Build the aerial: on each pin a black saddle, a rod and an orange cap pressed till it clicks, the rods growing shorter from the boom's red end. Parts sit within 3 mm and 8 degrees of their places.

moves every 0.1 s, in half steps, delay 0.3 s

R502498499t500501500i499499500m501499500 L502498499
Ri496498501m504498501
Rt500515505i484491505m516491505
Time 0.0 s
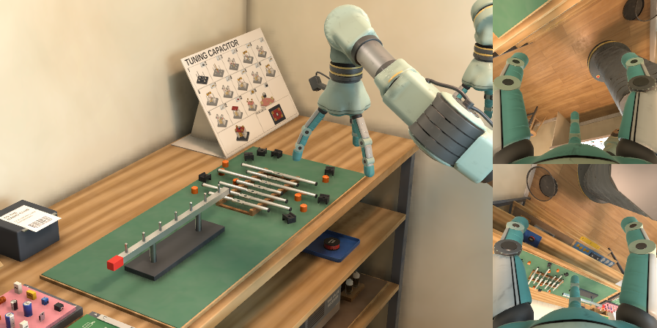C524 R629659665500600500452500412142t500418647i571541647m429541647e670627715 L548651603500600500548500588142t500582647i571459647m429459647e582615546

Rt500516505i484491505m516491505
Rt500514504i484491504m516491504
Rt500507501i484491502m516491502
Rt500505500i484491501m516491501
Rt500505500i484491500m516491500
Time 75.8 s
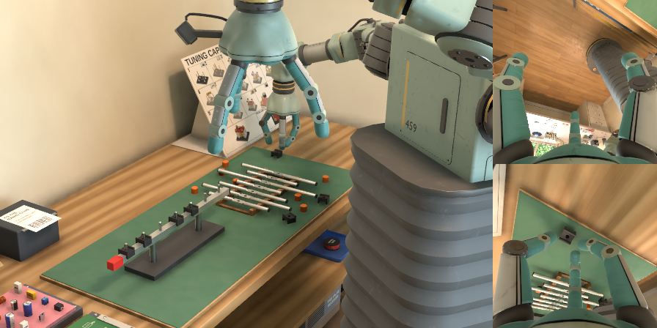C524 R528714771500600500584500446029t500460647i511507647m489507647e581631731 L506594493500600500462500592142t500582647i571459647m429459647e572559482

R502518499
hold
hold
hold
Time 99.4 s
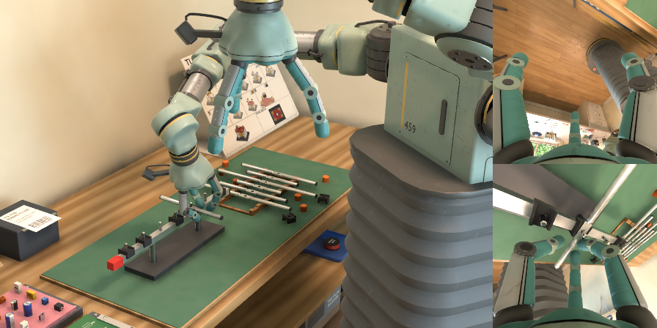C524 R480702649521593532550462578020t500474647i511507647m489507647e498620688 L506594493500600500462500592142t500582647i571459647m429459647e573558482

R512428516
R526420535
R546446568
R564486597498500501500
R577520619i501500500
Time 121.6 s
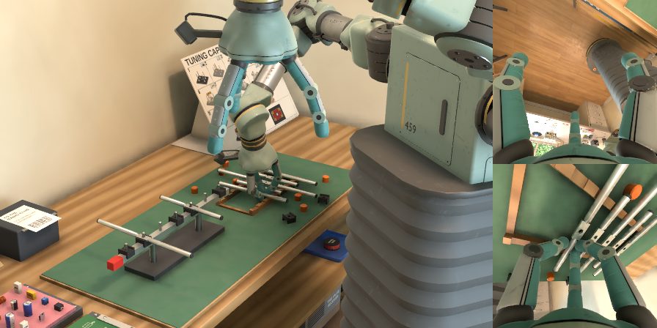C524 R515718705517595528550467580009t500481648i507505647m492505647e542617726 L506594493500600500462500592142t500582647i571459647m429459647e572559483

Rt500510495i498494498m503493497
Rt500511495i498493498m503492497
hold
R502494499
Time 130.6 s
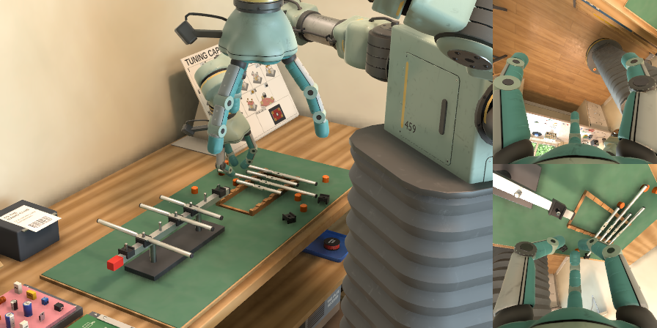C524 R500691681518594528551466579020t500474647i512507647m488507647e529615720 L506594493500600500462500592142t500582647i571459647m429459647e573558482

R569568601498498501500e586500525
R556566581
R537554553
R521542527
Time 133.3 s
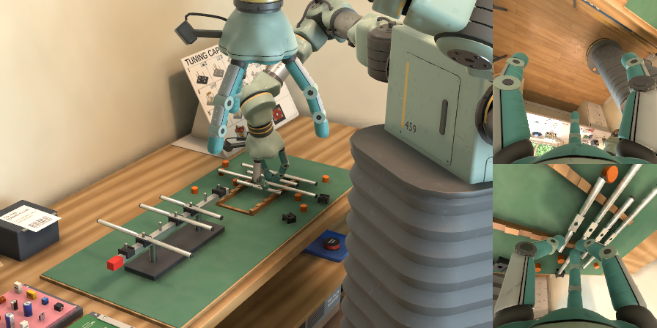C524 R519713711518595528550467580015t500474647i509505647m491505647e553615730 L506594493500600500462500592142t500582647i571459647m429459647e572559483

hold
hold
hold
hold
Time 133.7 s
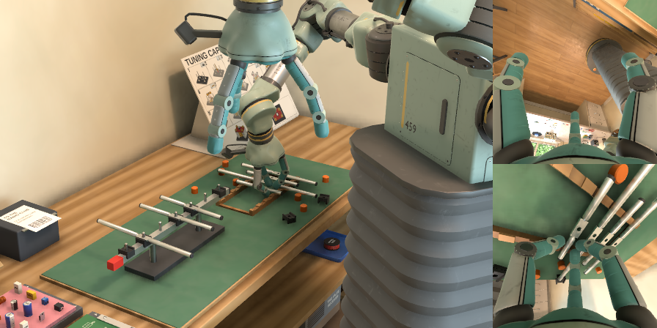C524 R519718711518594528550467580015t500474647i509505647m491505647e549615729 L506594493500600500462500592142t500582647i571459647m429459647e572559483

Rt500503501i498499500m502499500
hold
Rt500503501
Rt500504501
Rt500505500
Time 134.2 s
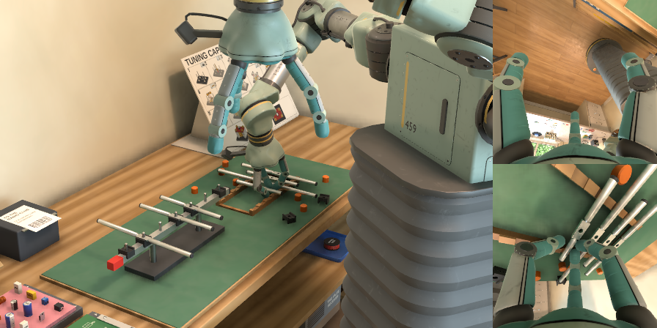C524 R519718711518594528550467580015t500474647i508505647m491505647e548615729 L506594493500600500462500592142t500582647i571459647m429459647e572559482

Rt500506500
Rt500507499
Rt500508498
Rt500510496i499498498m502498499
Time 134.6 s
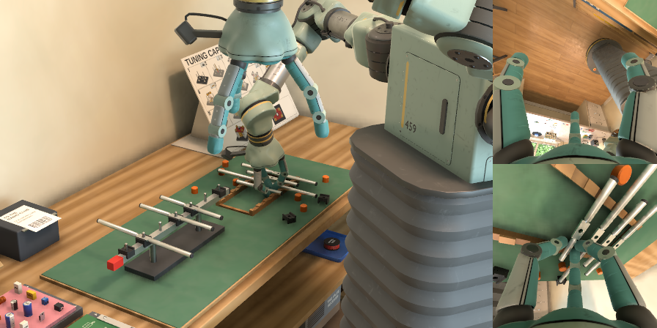C524 R519718711518594528550467580010t500479648i507504647m492505647e548615729 L506594493500600500462500592142t500582647i571459647m429459647e572559482

Rt500511495i500497499m502496499
Rt500511495i500495498m502494498
Rt500511494i499493498m503492497
Rt500511494i498493497
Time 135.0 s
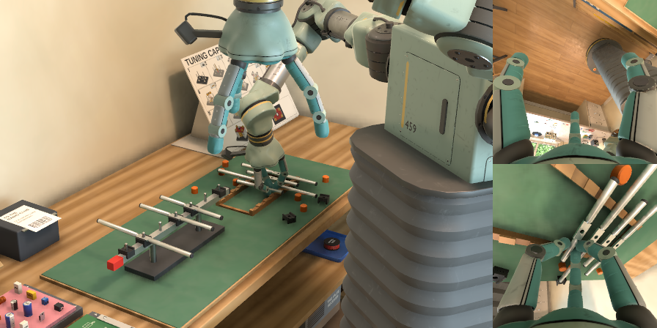C524 R519718711518594528550467580008t500483648i507506647m493506647e548615729 L506594493500600500462500592142t500582647i571459647m429459647e572559482

hold
R502494499
R501476497
R499454494
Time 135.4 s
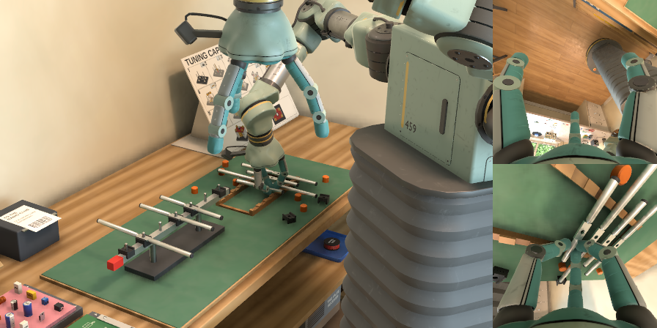C524 R519718711518594528550467580007t500485647i508506647m493506647e548615729 L506594493500600500462500592142t500582647i571459647m429459647e572559482

R488426477
R476406456
R460394431502502499500
R449392412
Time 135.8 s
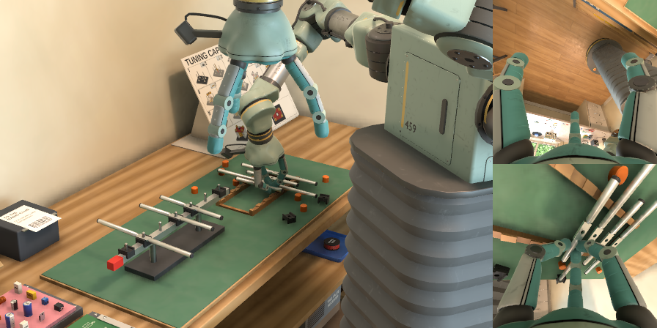C524 R519716711518594528550467580007t500485647i508506647m493506647e550615729 L506594493500600500462500592142t500582647i571459647m429459647e572559482

R438398395503504498500
R430412386502504496500
R424434375502504496500
R424458371502504496500
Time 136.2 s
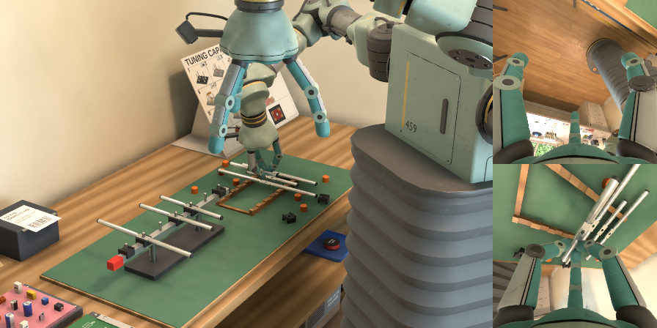C524 R515704705518594528550467580007t500485647i508506647m493506647e549613729 L507594493500600500462500592142t500582647i571459647m429459647e572559482

R430484381
R443504399
R463518431502502499500e422510445
R480524460
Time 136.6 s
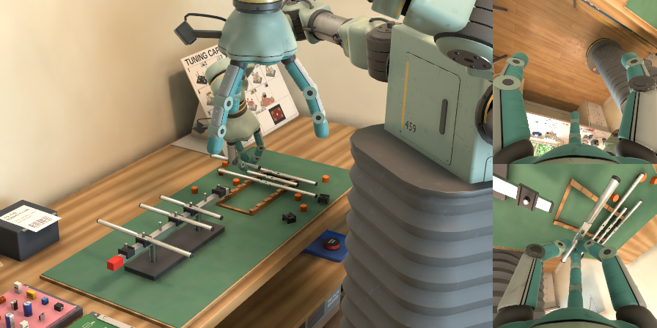C524 R502691686520594529551465578007t500485647i508506647m493506647e533615722 L506594493500600500462500592142t500582647i571459647m429459647e572559483

R492520484
R500512496
R502506499
hold
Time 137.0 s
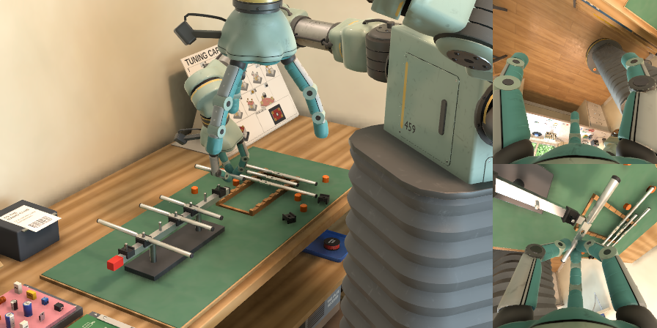C524 R495693673521593529552464577007t500485647i508506647m493506647e519617713 L506595493500600500462500592142t500582647i571459647m429459647e573559483

hold
hold
hold
hold
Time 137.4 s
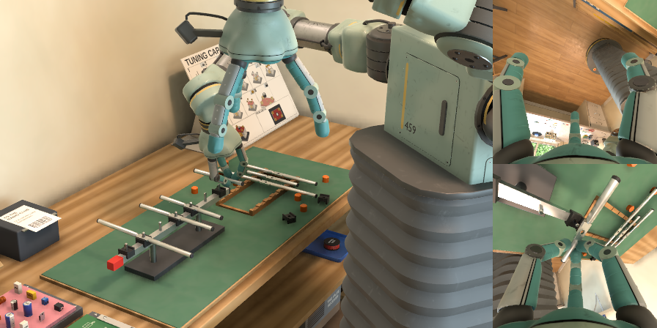C524 R494695672521593529552464577007t500485647i508506647m493506647e518618712 L506594493500600500462500592142t500582647i571459647m429459647e573559483

hold
hold
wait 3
R504500500
R504504500
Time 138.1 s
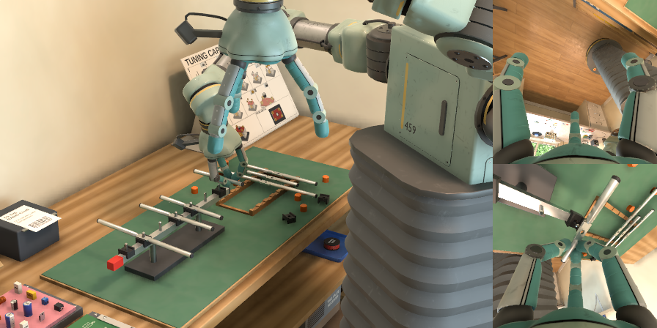C524 R494695672521593529552464577007t500485647i508506647m493506647e518618712 L506594493500600500462500592142t500582647i571459647m429459647e573559483

R505508501
R504510500
R504512500
R503514498
R503512498
R503510498
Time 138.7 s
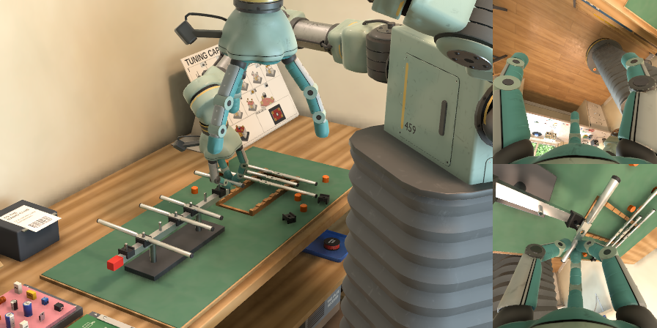C524 R495696673521593529552464577007t500485647i508506647m493506647e518618712 L506594493500600500462500592142t500582647i571459647m429459647e573559483

R502508499
R503506501
R503504501
hold
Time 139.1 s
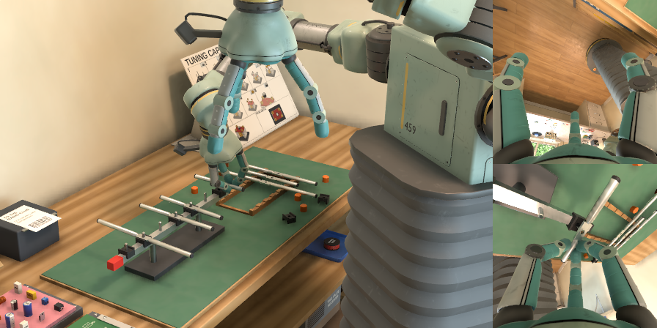C524 R495698672521593529552464577007t500485647i508506647m493506647e517619711 L506594493500600500462500592142t500582647i571459647m429459647e573559483

hold
hold
hold
R503502498
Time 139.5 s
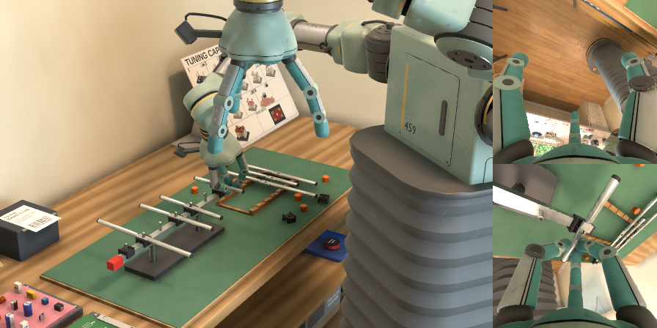C524 R495700673521593529552464577007t500485647i508506647m493506647e517619711 L506594493500600500462500592142t500582647i571459647m429459647e573559483

R503506498
R503510498
R502510499
R502508499
R502506499
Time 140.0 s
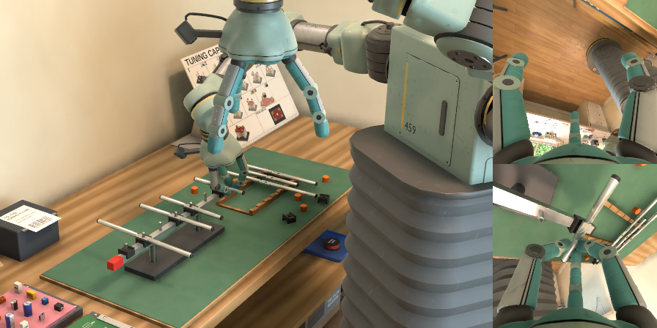C524 R495701672521593529552464577007t500485647i508506647m493506647e517620711 L506594493500600500462500592142t500582647i571459647m429459647e573559483

hold
hold
hold
hold
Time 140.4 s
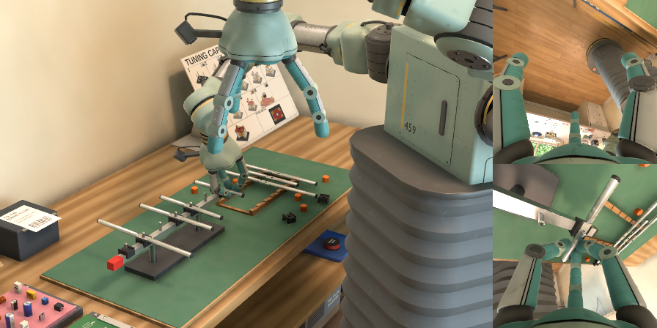C524 R495702672521593529552464577007t500485647i508506647m493506647e517620711 L506594493500600500462500592142t500582647i571459647m429459647e573559483

hold
hold
hold
hold
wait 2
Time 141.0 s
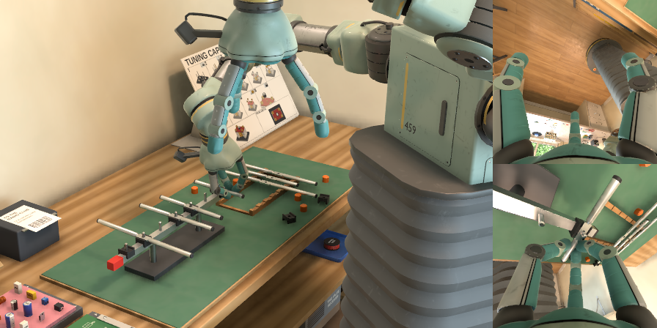C524 R495702672521593529552464577007t500485647i508506647m493506647e517620711 L506594493500600500462500592142t500582647i571459647m429459647e573559483

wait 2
Rt500497499i503502500m497502500
hold
Rt500496499
Rt500496499i503501500m497501500
Rt500495500
Rt500493501i501500500m498500500
Rm499499500
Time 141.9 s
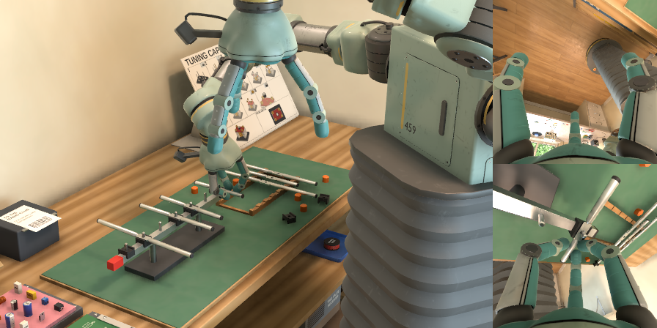C524 R495702672521593529552464577014t500481646i510508646m491508647e517620711 L506594493500600500462500592142t500582647i571459647m429459647e572559483

Ri500499500
hold
hold
R504476500
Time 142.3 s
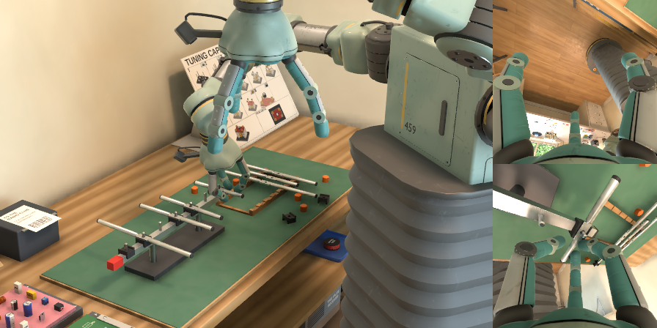C524 R495702672521593529552464577020t500474647i511508646m489508647e517620711 L506594493500600500462500592142t500582647i571459647m429459647e573559483

R505452501
R512422512
R519408528
R542428561
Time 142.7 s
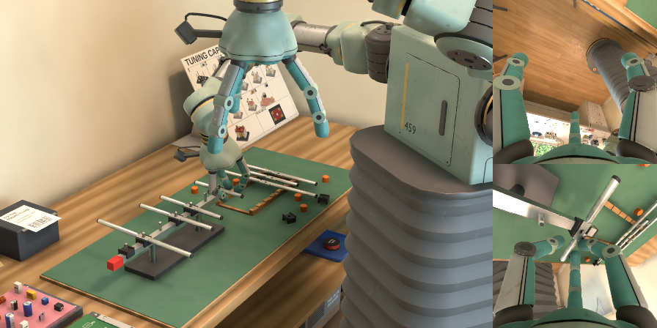C524 R495702672521593529552464577020t500473647i511507646m489507647e517620711 L506594493500600500462500592142t500582647i571459647m429459647e573559483

R562462593498498501500
R578500616
R584526627498496501500
R584544627499496503500
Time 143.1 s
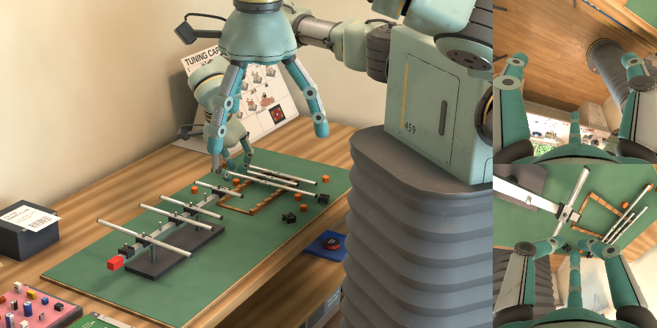C524 R498690677521593529552464577020t500473647i511507646m489507647e522616715 L506594493500600500462500592142t500582647i571459647m429459647e573559483

R583556625499496503500
R580564623499496503500
R576568617499496503500
R566570600e579494518 Le494502501
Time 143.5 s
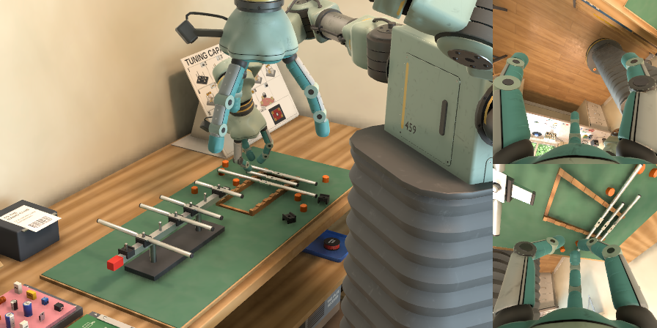C524 R509694696520594528551466579020t500473647i511507646m489507647e542615726 L506594493500600500462500592142t500582647i571459647m429459647e573559483

R555566579499498503500
R535556549
R520544525
R508528509
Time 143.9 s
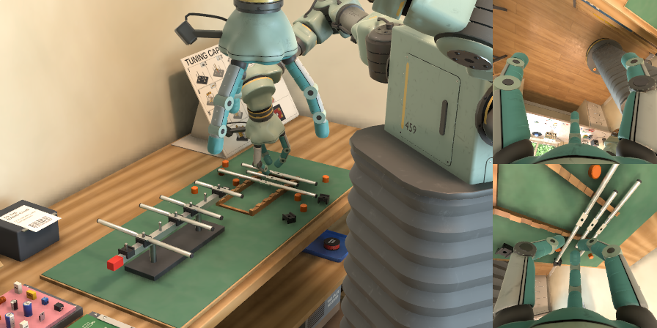C524 R520704713518594528550466580020t500473647i511507646m489507647e558612731 L506594493500600500462500592142t500582647i571459647m429459647e572559483

R503516501
hold
hold
hold
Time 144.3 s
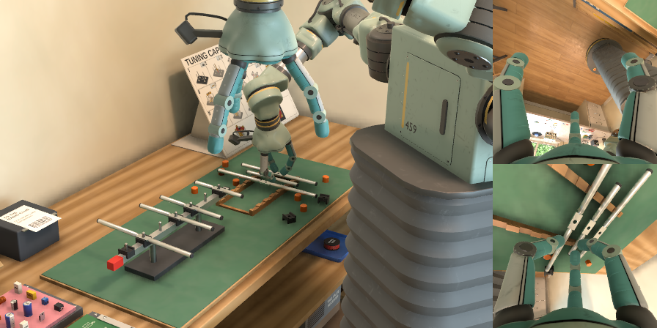C524 R523712718518594528550467580020t500473647i511507646m489507647e561613732 L506594493500600500462500592142t500582647i571459647m429459647e572559483

hold
hold
hold
Ri497498500m503498500
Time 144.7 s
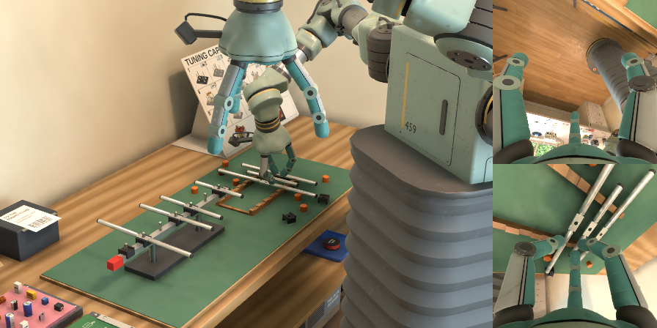C524 R523712718517594528550467580020t500473647i511507646m489507647e560613732 L506594493500600500462500592142t500582647i571459647m429459647e572559483

hold
hold
hold
hold
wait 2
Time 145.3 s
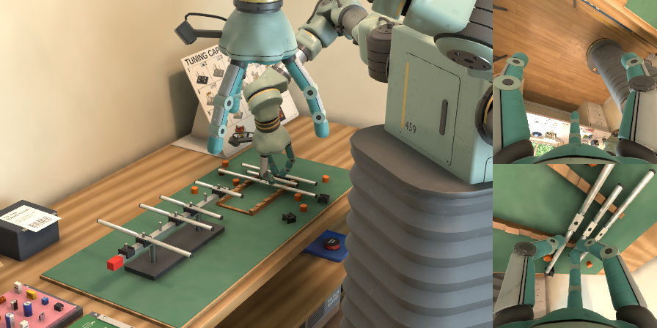C524 R523712718517594528550467580016t500473647i509505646m491505647e560613732 L506594493500600500462500592142t500582647i571459647m429459647e572559483

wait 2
R505508501498498501500
R507518503
R507526503e476500496
R504530502e468500494
R502524499
R501518497
hold
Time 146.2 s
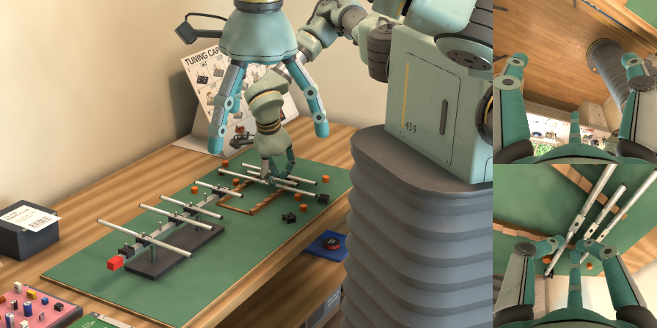C524 R523715718517595527550468581015t500473647i509505646m491505647e559614731 L506594493500600500462500592142t500582647i571459647m429459647e572559483

hold
hold
hold
Rt500503501i498499500m502499499
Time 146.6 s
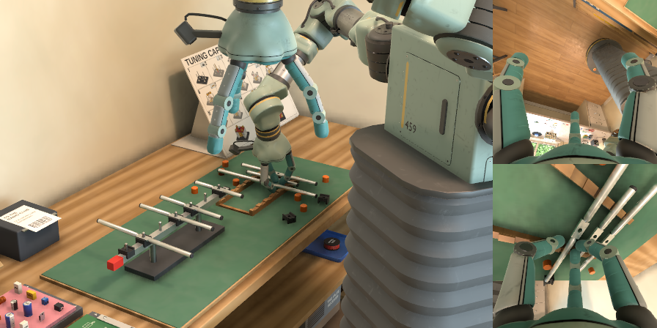C524 R523718718517595527549468581015t500473647i509505646m491505647e556613731 L506594493500600500462500592142t500582647i571459647m429459647e572559482

hold
Rt500503501m501499500
Rt500504501
Rt500505500
Rt500506500
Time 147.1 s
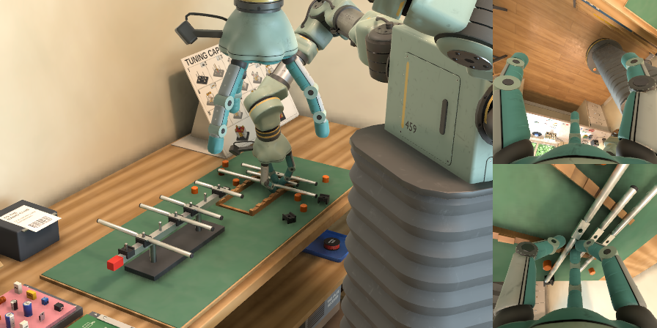C524 R523718718517595527549468581013t500475647i508505646m492505646e556613731 L506594493500600500462500592142t500582647i571459647m429459647e572559482

Rt500507499
Rt500507498
Rt500509497i499499500m502498499
Rt500510496i499497500m503497499
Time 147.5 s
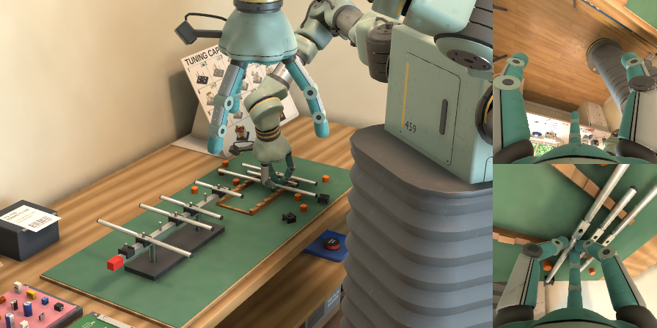C524 R523718718517595527549468581009t500480648i507504647m492505647e556614731 L506594493500600500462500592142t500582647i571459647m429459647e572559482

Rt500511495i499496499m503495498
Rt500511495i499494499m504493497
Ri498493498m503492497
hold
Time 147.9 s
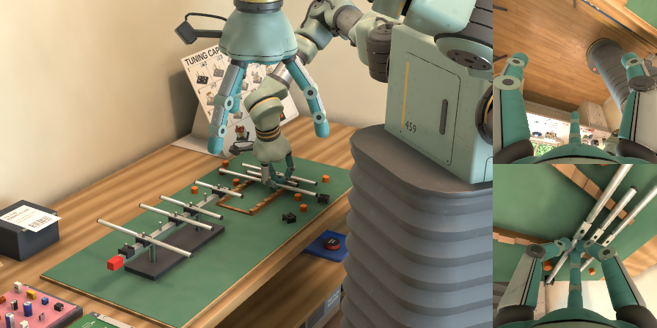C524 R523718718517595527549468581008t500484648i507506647m492506647e556614731 L506594493500600500462500592142t500582647i571459647m429459647e572559482

R503494498
R503476498
R502454496
R491426482
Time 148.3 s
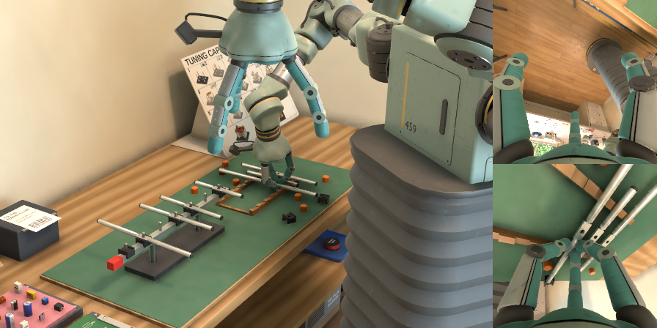C524 R523718718517595527549468581007t500484648i507505647m493505647e556613731 L506594493500600500462500592142t500582647i571459647m429459647e572559482

R479406461
R459404429
R443412403
R430430381
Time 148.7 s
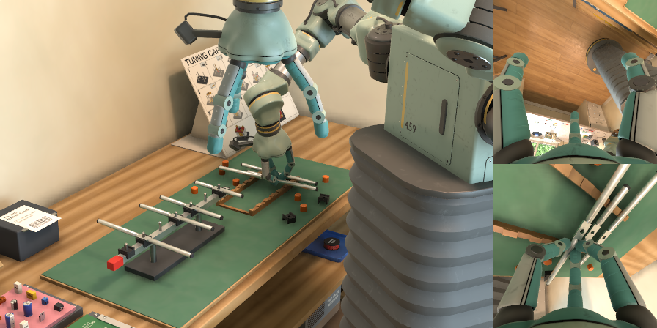C524 R523714718517595527550468581007t500484648i507505648m493505647e558612731 L506594493500600500462500592142t500582647i571459647m429459647e572559482

R422444372
R418456365
R418464362
R417472361
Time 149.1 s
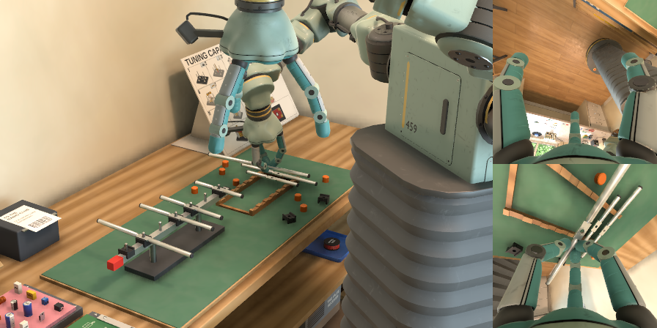C524 R516700706516595527550468581007t500484648i507505648m493505647e553611730 L507594493500600500462500592142t500582647i571459647m429459647e572559483

R419478360500502500500e354520414
R416484359e357516400
R416488359e362512390
R415492360e371512382
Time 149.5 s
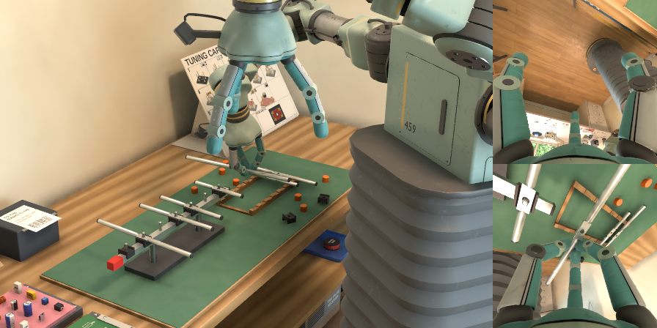C524 R503695686517595528549468581007t500484648i507505648m493505647e534616723 L506594493500600500462500592142t500582647i571459647m429459647e572559482

R416496359e383514377
R417496361e393514371
R417496361e403516365
R416494359
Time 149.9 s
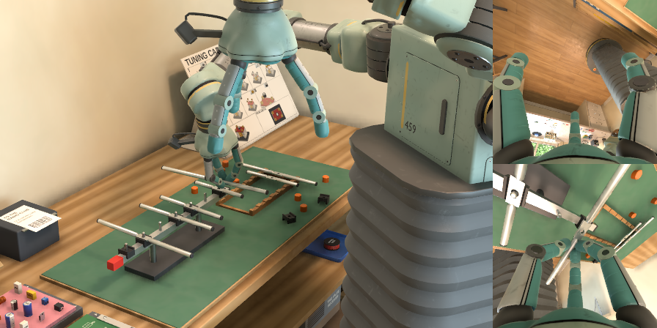C524 R490693665517595528550467580007t500484648i507505648m493505647e513618708 L506594493500600500462500592142t500582647i571459647m429459647e572559482

R418496358
R418498358
R418498358
R416496359
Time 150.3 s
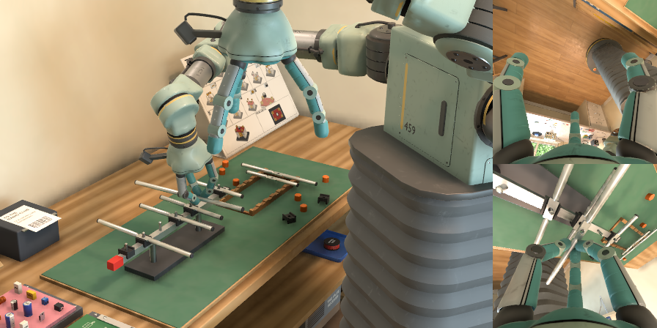C524 R477693644518594528550467580007t500484648i507505648m493505647e498620689 L506594493500600500462500592142t500582647i571459647m429459647e573559483

R418496362500502500500
R428498378
R439498397
R457500426
